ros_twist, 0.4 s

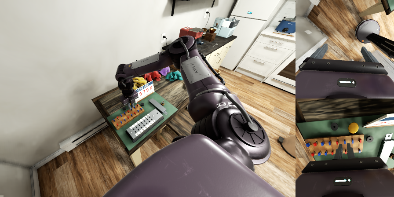R 528 -266 74, -1 0 -100, -2 -100 0, 14. L 469 275 366, 0 0 -100, -74 -67 0, 110. Base. Head -42 48. Camera 116 -53 660, 50 -45 -74, -67 -75 0

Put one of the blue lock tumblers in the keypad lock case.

right_twist: {linear: {x: 0.011, y: -0.004, z: -0.063}, angular: {x: 0.00, y: 0.00, z: 0.00}}
right_gripper: {position: 0.014}
left_twist: {linear: {x: 0.000, y: 0.000, z: 0.000}, angular: {x: 0.00, y: 0.00, z: 0.00}}
left_gripper: {position: 0.110}
cmd_vel: {linear: {x: 0.000, y: 0.000}, angular: {z: 0.000}}
head: {pan: 0.00, tilt: 0.00}
